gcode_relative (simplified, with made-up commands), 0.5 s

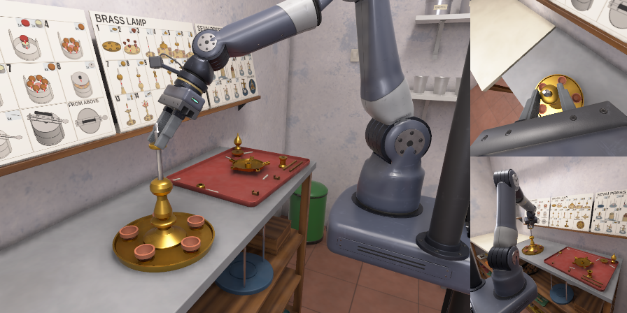R 484 351 247, 26 53 -80, 90 -44 0, 36. Base. Camera 1 829 427, 49 -81 -31, -85 -52 0

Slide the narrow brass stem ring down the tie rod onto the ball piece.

G91 G1 X0.8 Y0.3 Z-66.6 A0.0 B0.0 C0.0 S8.5
